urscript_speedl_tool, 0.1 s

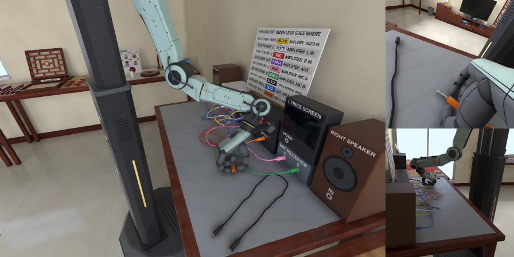R 125 510 561, 4 96 -29, -99 0 -13, 12, tips 22 35 129, 23 78 131, 8 53 89, -13 48 80. Base. Camera 1310, -3 49 87, 100 6 0

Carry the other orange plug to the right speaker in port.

speedl(in_tool([-0.029, -0.008, -0.003, 0.00, 0.00, 0.00]), a=5)
rq_move(229)
set_thumb([0.000, 0.000, 0.000])
set_index([0.000, 0.000, 0.000])
set_middle([0.000, 0.000, 0.000])
set_ring([0.000, 0.000, 0.000])
set_base([0.000, 0.000, 0.00])
